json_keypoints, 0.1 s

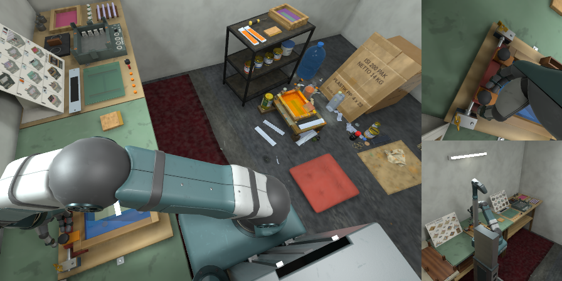R 217 574 84, -58 17 -80, 77 -23 -60, 40, tips 15 20 124, 24 74 125, 7 75 125. Base. Camera 3 150 766, 47 -18 -87, -35 -94 0
{"arm": {"points": [286.2, 553.7, 180.0, 194.0, 580.7, 102.1, 239.7, 567.1, 66.1], "thumb": [15.1, 19.8, 124.1], "index": [24.0, 74.5, 125.1], "middle": [6.7, 74.6, 125.1]}, "base": [0.0, 0.0, 0.000]}

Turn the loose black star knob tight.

{"arm": {"points": [287.0, 557.2, 189.9, 193.9, 579.9, 111.8, 240.4, 569.6, 76.1], "thumb": [14.8, 19.9, 124.2], "index": [24.0, 74.8, 125.0], "middle": [6.8, 74.6, 124.6]}, "base": [-0.1, 0.0, 0.000]}
